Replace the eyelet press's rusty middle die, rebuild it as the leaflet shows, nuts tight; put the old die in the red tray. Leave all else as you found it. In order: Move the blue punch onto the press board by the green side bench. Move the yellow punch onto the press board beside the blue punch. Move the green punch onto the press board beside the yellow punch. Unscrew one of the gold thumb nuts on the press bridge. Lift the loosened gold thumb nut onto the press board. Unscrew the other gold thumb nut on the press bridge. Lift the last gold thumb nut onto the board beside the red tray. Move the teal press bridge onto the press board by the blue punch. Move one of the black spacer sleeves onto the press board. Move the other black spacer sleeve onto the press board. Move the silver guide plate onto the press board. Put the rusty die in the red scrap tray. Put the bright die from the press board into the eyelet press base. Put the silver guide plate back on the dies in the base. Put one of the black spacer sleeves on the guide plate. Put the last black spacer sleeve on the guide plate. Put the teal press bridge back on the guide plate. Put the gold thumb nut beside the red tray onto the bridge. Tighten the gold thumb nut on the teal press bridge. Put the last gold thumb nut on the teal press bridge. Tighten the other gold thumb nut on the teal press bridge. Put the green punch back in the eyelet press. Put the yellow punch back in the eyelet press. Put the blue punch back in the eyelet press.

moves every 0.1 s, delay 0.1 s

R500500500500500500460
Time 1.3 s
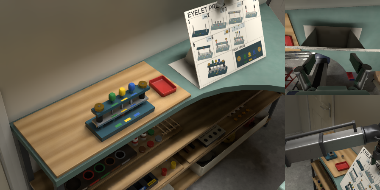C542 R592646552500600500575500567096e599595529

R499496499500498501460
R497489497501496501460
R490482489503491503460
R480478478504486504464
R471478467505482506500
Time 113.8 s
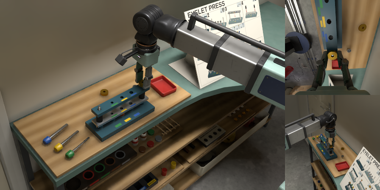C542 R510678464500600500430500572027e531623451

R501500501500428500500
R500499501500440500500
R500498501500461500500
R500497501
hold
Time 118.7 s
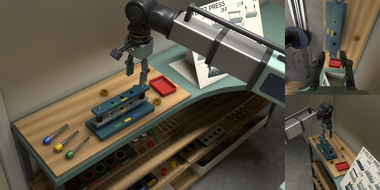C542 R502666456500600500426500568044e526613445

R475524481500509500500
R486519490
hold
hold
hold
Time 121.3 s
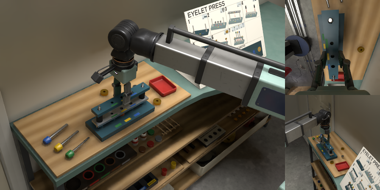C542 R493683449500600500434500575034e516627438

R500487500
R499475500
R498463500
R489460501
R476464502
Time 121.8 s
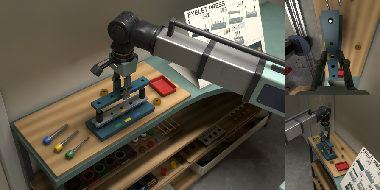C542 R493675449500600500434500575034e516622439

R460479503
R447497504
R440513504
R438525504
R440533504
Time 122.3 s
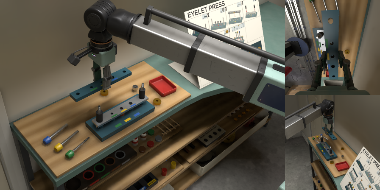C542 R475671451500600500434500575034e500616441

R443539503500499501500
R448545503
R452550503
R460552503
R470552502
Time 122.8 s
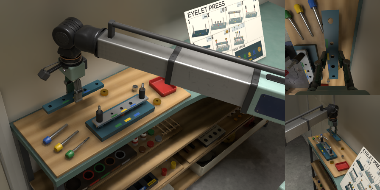C542 R453688454500600500433500575034e478630444

R481545501
R490534500
R496521500
R499510500
hold
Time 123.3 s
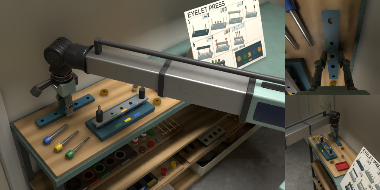C542 R446704454500600500433500575034e470645445

hold
hold
hold
R500500500500500500510
hold
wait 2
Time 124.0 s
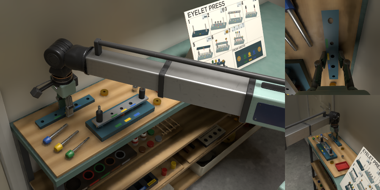C542 R446704454500600500433500575039e470646445

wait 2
R500496500
R500489500
R504477501
R510464502
R520455504
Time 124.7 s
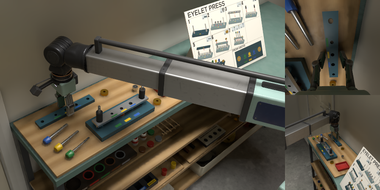C542 R446701454500600500433500575044e470643445

R533453506
R544457508
R552463510
R557469511
R560474512
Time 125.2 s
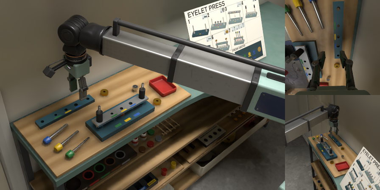C542 R460684456499600500433499575044e483628446

R562478512
R563483513
R564488512
R565492513
R564498512
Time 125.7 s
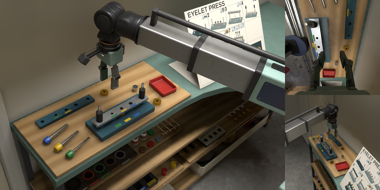C542 R485675461499600500433499575044e508620449

R560505511
R549511509
R534516506
R520515504
hold
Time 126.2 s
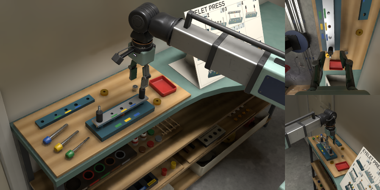C542 R509678464499600500433500575044e531623451

R503504501
hold
hold
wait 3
R500508500499500500488
R501516500
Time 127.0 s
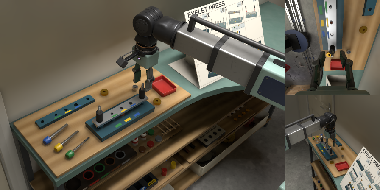C542 R510679464500600500433500575044e531624451

R501523500
R501524500500500499500
R500517500
hold
hold
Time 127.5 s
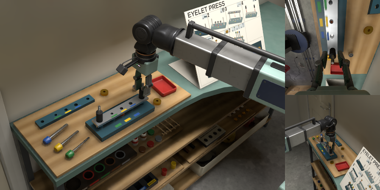C542 R510687464500600499433501575032e531631451

hold
hold
R500500500500500500481
hold
hold
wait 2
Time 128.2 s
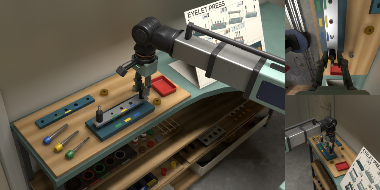C542 R510688464500600500433501575020e531631451

hold
R500496500
R500488500500500500490
R500477500
R500465500
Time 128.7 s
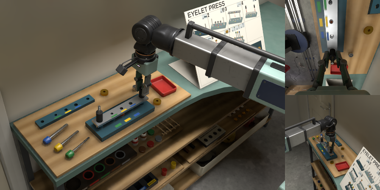C542 R510684464500600500433501575020e531629451

R500457499
R499453499
R492456495
R480463490
R466476482
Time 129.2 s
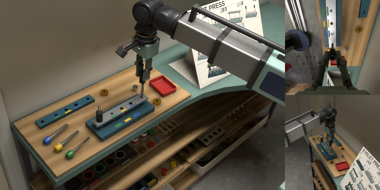C542 R509668464500600500433500575020e530616451

R453490475
R446504471
R443514470
R443521470
R444526470
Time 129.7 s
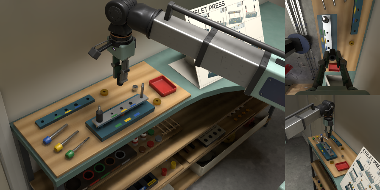C542 R489667454501600500433501575020e513613444

R446531471
R448535472
R451540474
R455545476
R462548479
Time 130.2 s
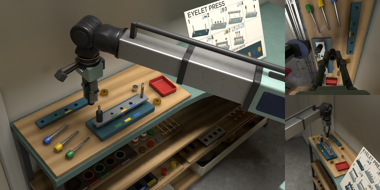C542 R467681443501600500433501575020e492624436

R471549484
R481543490
R490533495
R496521498
hold
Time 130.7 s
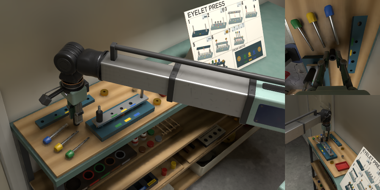C542 R457698439501600500433501575020e481639431

hold
hold
hold
R500500500500500500512
hold
hold
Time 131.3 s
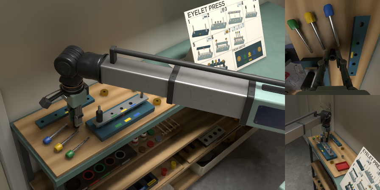C542 R457700439500600500433501575021e481642431

hold
R500499500
R500492500
R501483500
R504468499
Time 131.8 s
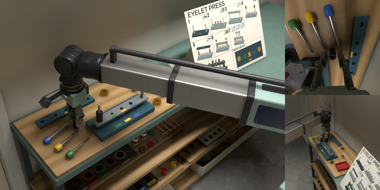C542 R457699439500600500433501575032e481641431

R509456498
R517447497
R526444496
R535447494
R540457493
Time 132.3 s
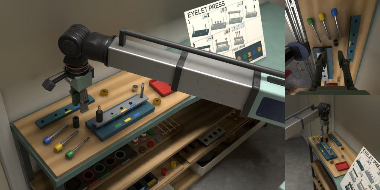C542 R463680437500600500433500575032e485626430

R539480493
R533504495500500500500
R521519497
R511523498
R504517499
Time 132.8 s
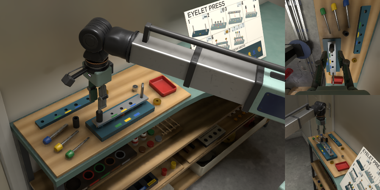C542 R476676435500600500433500575032e499620427

hold
hold
hold
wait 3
R500509500
R500517500
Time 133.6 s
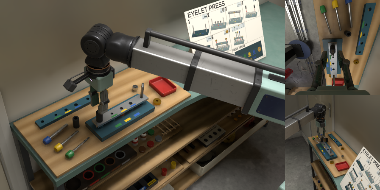C542 R477679434500600500433500575032e500624426

R500524501501500501500
R500525501
R500518500
R500510500500500500500
hold
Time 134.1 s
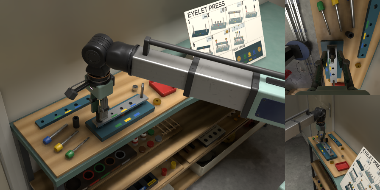C542 R477687435499600500433499575032e501631426

hold
hold
R500500500500500500481
hold
hold
hold
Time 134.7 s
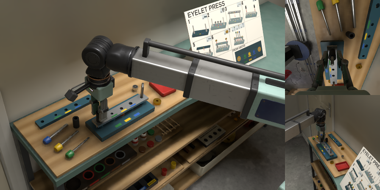C542 R477688435500600500433499575021e500631426

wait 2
R500496500
R500488500500500500490
R500477500
R500465500
R500457500
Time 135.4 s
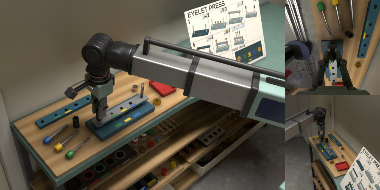C542 R477685435500600500433499575020e500629426

R500451501
R501453507
R503459518
R505471532
R507486547
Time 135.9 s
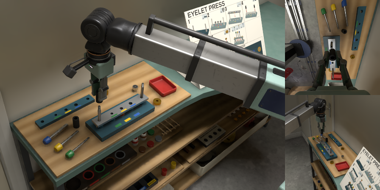C542 R477666437499600500433499575020e501613428

R508500557
R510513562
R510523563
R510529561
R509535558
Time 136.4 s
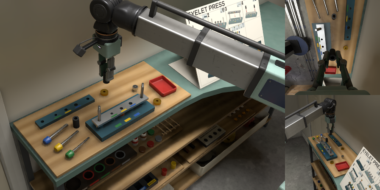C542 R482668461499600500433500575020e504615452

R509539555
R508544552
R507548548
R506551540
R505551530
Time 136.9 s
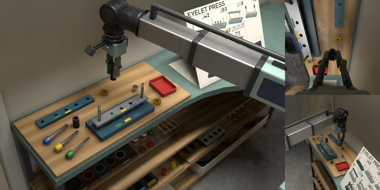C542 R485683481500600500433500575020e506627467

R504544519
R502533510
R501521504
hold
hold
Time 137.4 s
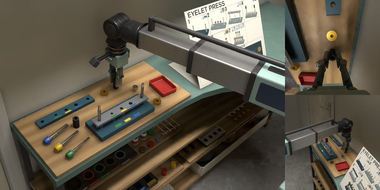C542 R487699489500600500433500575020e508641474

hold
R500501500500500500524
hold
hold
hold
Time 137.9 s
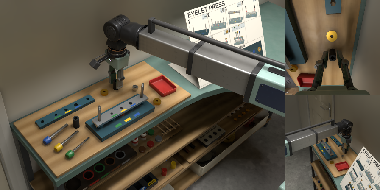C542 R487700489500600500433499575038e508642474

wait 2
R500498500
R500491500
R500482499
R501470492
R503463482
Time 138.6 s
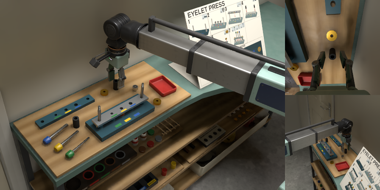C542 R487698489499600500433499575044e508640474

R507463465
R510468451
R513477439
R514484435
R514493434499500499500
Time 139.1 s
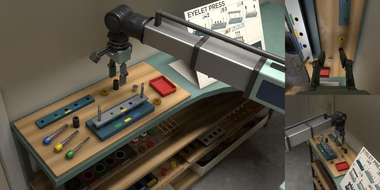C542 R489685474499600501433499575044e511628461

R512499438
R510506451
R507510466
R504509481
hold
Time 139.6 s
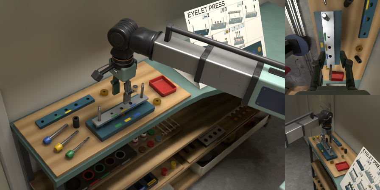C542 R493684451500600500433500575044e515628440

hold
hold
hold
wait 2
R500508501
R499516501
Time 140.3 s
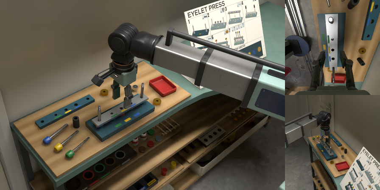C542 R493686449500600500433500575044e516629439

R499523501500501500500
R500524500
R500517500
hold
R500503500
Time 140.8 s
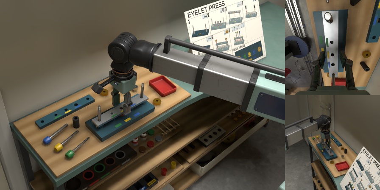C542 R493694449500600500434500575044e516636439

hold
hold
R500500500500500500480
hold
hold
hold
